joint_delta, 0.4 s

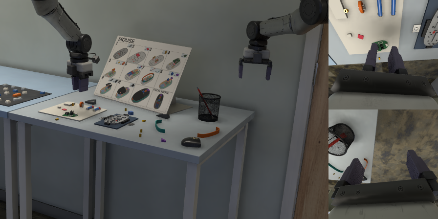R joints -57 7 2 133 5 -76 29, 54 -265 197, 0 0 -100, -43 -90 0, 94. L joints 18 59 -73 98 44 -48 -13, 288 362 110, 2 -5 -100, -89 -47 0, 27. Torso joints 701. Base. Camera -1479 734 542, 89 -37 -27, -36 -93 6

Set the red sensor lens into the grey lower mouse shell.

R499500500500500501500500 L548442472285733644167500 B500500500
